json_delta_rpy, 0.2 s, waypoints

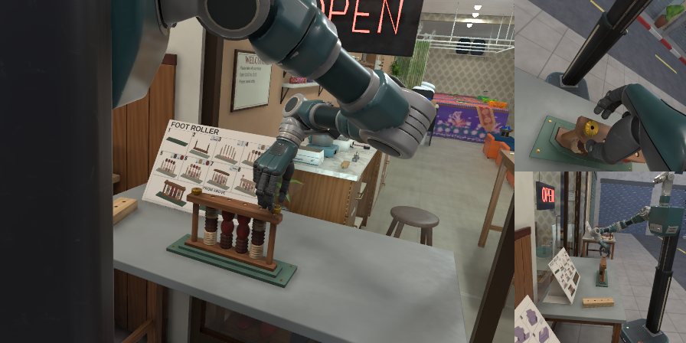R 385 -284 190, 3 -1 -100, -80 60 -3, 41, tips 15 19 124, 24 75 126, 6 75 125, -10 41 66, -21 39 60. Base. Camera -457 -191 504, 96 -5 -28, -3 -100 9

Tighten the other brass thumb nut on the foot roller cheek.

{"arm": {"position": {"x": -1.0, "y": -1.2, "z": 0.3}, "rotation": {"roll": -0.6, "pitch": 0.3, "yaw": 8.5}, "grip": 0.44, "thumb": {"thumb_x": 0.2, "thumb_y": 0.1, "thumb_z": 0.0}, "index": {"index_x": -0.1, "index_y": 0.3, "index_z": 0.0}, "ring": {"ring_x": 0.0, "ring_y": 0.0, "ring_z": -0.5}, "little": {"little_x": -0.4, "little_y": -0.1, "little_z": 0.1}}, "base": {"forward": 0.3, "left": 0.4, "turn_left": 0.0}}
